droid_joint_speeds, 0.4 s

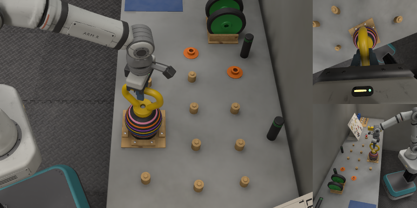R joints 16 15 107 0 57 -151, 520 -132 1074, 1 0 -100, -71 -70 -1, 21. Torso joints 516. Camera 256 -772 2041, 24 50 -83, 90 -43 0

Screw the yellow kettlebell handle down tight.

[-0.01, 0.00, 0.00, -0.02, 0.00, 1.20, 0.99, 0.000]
